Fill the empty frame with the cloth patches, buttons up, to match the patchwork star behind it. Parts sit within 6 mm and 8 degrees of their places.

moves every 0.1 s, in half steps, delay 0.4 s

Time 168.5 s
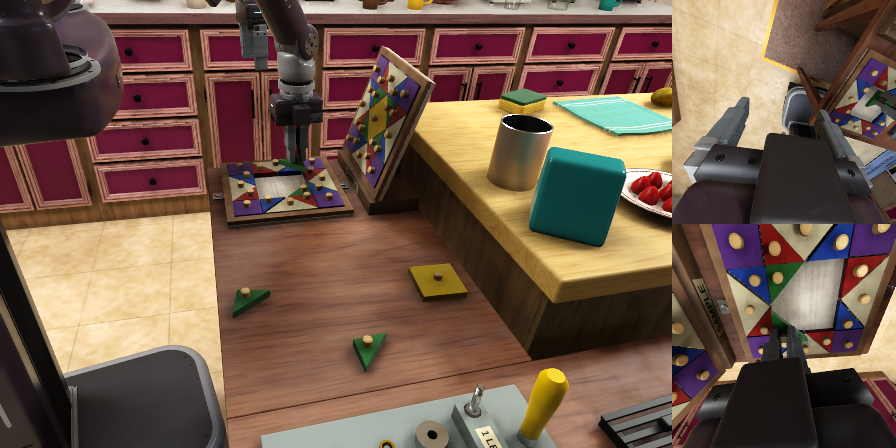C534 R485614476500600499406499465012e458506439 L456584534501600500543500410094e425468507

hold
hold
hold
R500498494
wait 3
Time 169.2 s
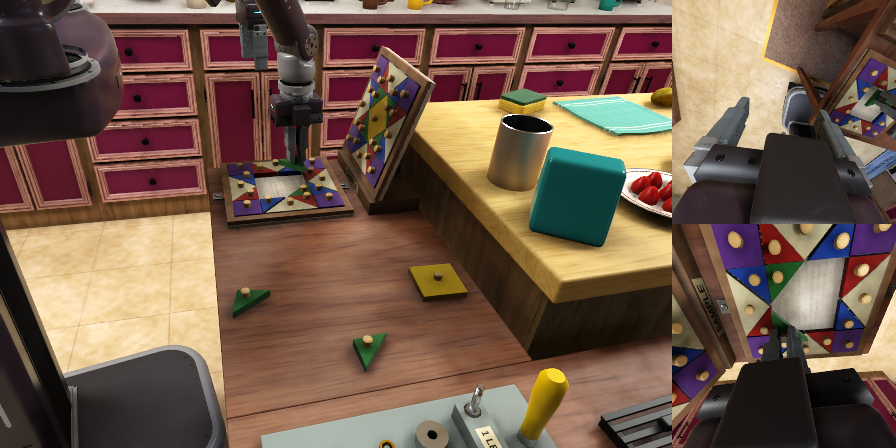C534 R485614477500600499406499465012e458506439 L456584534501600500543500410094e425469508

R498512499500502500500
R498526500
R498528500502502500500
R500522498
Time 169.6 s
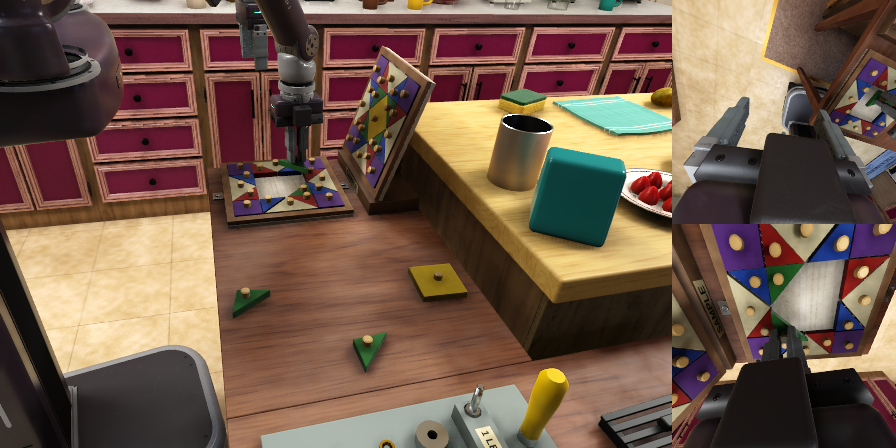C534 R485614476500600499406499465012e458506439 L456584534501600500543500410094e425469508

R502516501
R503510505
R500506502
R500502500
